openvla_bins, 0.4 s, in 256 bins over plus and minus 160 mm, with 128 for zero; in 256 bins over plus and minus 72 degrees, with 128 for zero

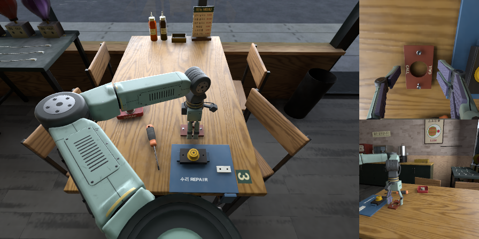R 54 36 718, 0 64 76, -2 76 -64, 76. Base. Head 0 50. Camera 596, 0 -64 -77

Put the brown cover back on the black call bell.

128 130 131 128 128 128 109 128 128 128 128 128
